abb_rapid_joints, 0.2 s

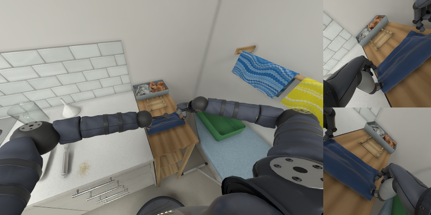R joints 49 67 -69 112 41 -53 51, 522 -303 952, 0 0 -100, 100 7 0, 17, tips 15 25 124, 16 70 125, 6 44 75, -10 40 66, -22 40 59. L joints 78 6 -103 91 40 -72 90, 522 -90 952, -1 0 -100, -99 16 1, 17, tips 15 -24 124, 15 -69 125, 7 -43 75, -10 -40 66, -21 -39 59. Torso joints 798. Base. Head -20 46. Camera 126 -28 1511, 66 -24 -72, -34 -94 0
T_ROB_R: MoveAbsJ [48.9,66.9,-68.6,111.6,41.1,-53.3,50.9], vmax, fine, tool0;
T_ROB_R: g_MoveTo 17.1;
T_ROB_R: Set_thumb [15.0,24.5,124.5];
T_ROB_R: Set_index [15.6,69.6,125.5];
T_ROB_R: Set_middle [6.3,43.6,74.5];
T_ROB_R: Set_ring [-9.9,40.2,65.7];
T_ROB_R: Set_little [-21.6,39.5,59.3];
T_ROB_L: MoveAbsJ [78.3,6.1,-103.4,91.2,39.6,-72.0,89.9], vmax, fine, tool0;
T_ROB_L: g_MoveTo 17.3;
T_ROB_L: Set_thumb [14.9,-24.1,124.2];
T_ROB_L: Set_index [15.1,-69.4,125.1];
T_ROB_L: Set_middle [6.5,-43.4,74.6];
T_ROB_L: Set_ring [-9.5,-39.9,65.9];
T_ROB_L: Set_little [-21.4,-39.2,59.5];
Set_torso [798.2];
Set_base [0.0,0.0,0.0];
Set_head [-20.1,45.7];

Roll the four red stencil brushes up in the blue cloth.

T_ROB_R: MoveAbsJ [48.2,66.4,-68.7,111.4,39.8,-53.4,52.1], vmax, fine, tool0;
T_ROB_R: Set_thumb [15.2,24.5,124.5];
T_ROB_R: Set_index [15.5,69.8,125.4];
T_ROB_R: Set_middle [6.3,43.6,74.6];
T_ROB_R: Set_ring [-9.9,40.1,65.8];
T_ROB_R: Set_little [-21.0,39.5,58.6];
T_ROB_L: MoveAbsJ [77.7,5.9,-103.7,90.7,38.8,-71.9,90.5], vmax, fine, tool0;
T_ROB_L: g_MoveTo 17.5;
T_ROB_L: Set_thumb [15.0,-24.6,124.1];
T_ROB_L: Set_index [14.9,-69.5,125.1];
T_ROB_L: Set_middle [5.7,-43.5,74.2];
T_ROB_L: Set_ring [-9.5,-39.8,65.9];
T_ROB_L: Set_little [-21.2,-39.2,60.0];
